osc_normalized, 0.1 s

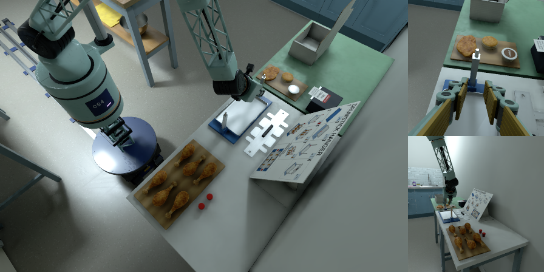R 700 516 122, 1 70 -72, 100 -1 1, 33. Base. Camera 982 -157 956, -32 35 -88, 74 67 -1

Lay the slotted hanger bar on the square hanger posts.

[0.088, -0.106, 0.028, 0.000, 0.000, 0.000, 0.62, 0.000, 0.000, 0.000]
